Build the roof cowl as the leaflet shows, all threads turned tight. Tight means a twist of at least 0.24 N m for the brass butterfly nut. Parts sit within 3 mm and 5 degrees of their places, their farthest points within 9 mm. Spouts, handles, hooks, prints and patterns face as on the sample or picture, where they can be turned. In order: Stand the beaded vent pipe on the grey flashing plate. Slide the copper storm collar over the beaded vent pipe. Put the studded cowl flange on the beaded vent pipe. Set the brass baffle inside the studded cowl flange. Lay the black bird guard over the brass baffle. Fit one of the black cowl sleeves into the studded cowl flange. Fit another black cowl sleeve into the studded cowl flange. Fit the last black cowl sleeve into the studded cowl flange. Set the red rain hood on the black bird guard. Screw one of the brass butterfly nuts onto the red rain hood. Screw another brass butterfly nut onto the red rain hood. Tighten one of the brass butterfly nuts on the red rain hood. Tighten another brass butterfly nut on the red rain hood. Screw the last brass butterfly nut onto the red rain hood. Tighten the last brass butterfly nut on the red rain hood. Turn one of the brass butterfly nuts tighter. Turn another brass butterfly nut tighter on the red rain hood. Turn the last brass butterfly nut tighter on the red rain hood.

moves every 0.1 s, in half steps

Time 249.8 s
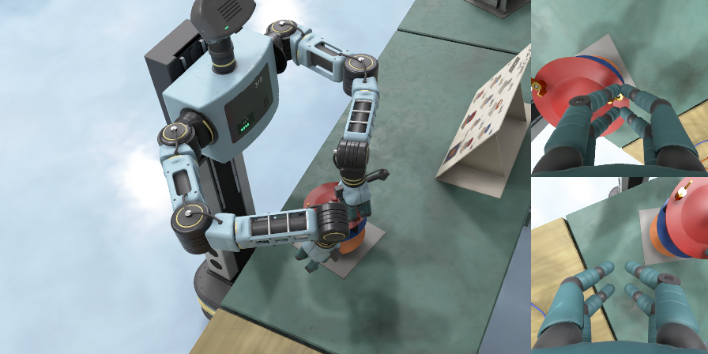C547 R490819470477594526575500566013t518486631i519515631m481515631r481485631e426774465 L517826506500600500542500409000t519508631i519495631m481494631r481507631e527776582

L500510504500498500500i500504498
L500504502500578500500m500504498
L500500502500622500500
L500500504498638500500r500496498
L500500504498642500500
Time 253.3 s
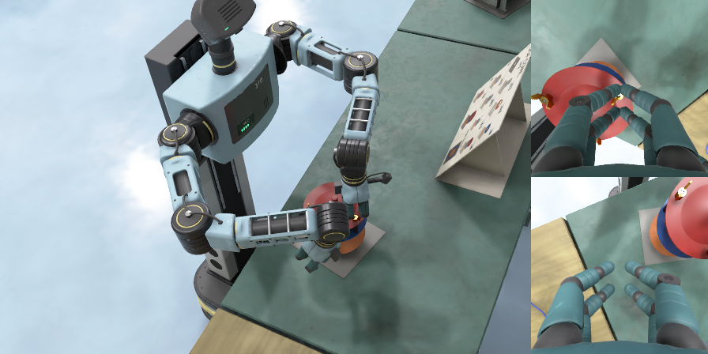C547 R490819470478594526575500566013t518486631i519515631m481515631r481485631e426774465 L517825506500600500523500403000t519508631i519495631m481495631r481507631e527774582

L498516502500408500500
L500510502500498500500
L500504502500578500500
L500502504500624500500i500504498
L500500504500638500500
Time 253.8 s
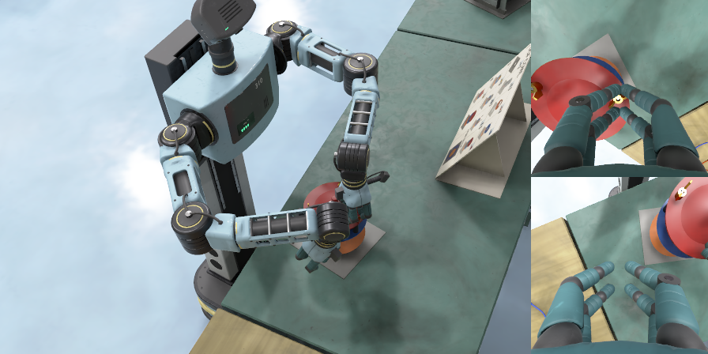C547 R490819470477594526575500566013t518486631i519515631m481515631r481485631e426774465 L517828506500600500523500403000t519508631i519495631m481494631r481507631e527775582

L500500504500640500500
L500498504500642500500t500495498i500509496m500509496r500491496
L500498504498642500500t500494497i500510495m500510495r500490495
L500498504498642500500r500489495
L500500504500642500500t500494498
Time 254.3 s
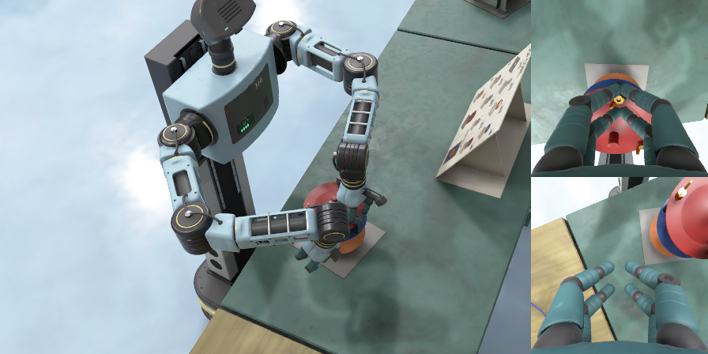C547 R490819470478594526575500566013t518486631i519515631m481515631r481485631e427774465 L517828506500600500427500431000t519507630i519496631m481495631r481507631e528775582

L500500502500642500500t500494498
L500500502500642500500m500510496r500489495
L502498502500642502500t500493498
L502498504500642500500i500510496m500511496r500488495
L500500504500640500500
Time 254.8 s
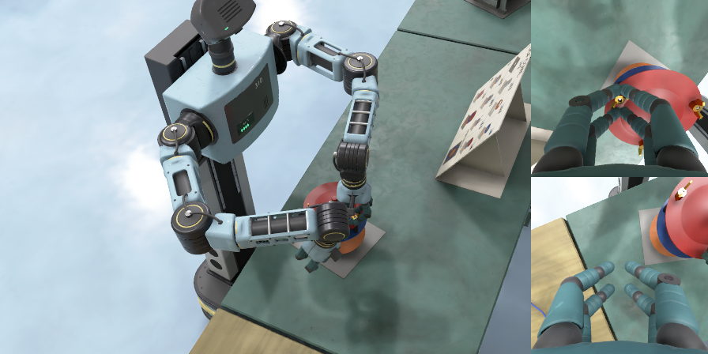C547 R490819470478594526575500566013t518486631i519515631m481515631r481485631e427774465 L517828506500600500404500529000t519507631i519495631m481496631r481507631e527775582

L500500502500640500500
L500500502500642500500t500497499i500505498m500504498r500493497
L500500502500642500500t500498499
L500500502500618500500t500496498i500507497m500506497r500491496
L500498504500572500500t500494497i500511495m500510495r500488495
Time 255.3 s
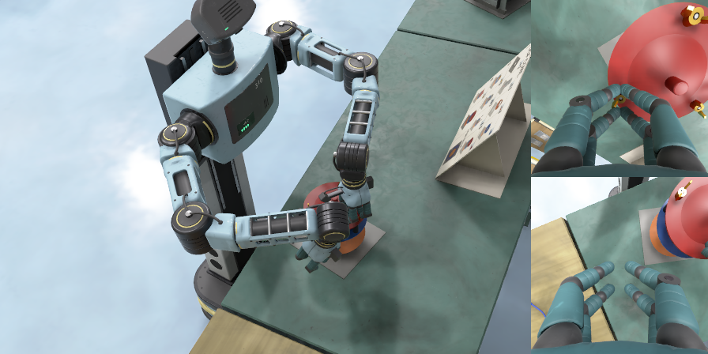C547 R490819470478594526575500566013t518486631i519515631m481515631r481485631e427774465 L517828506500600500474500597000t519507631i519495631m481495631r481507632e528775582

L500498504
Li500509496m500509496
L500498504500502500500t500496499i500506497m500506497r500492497
Lt500497499r500493497
hold
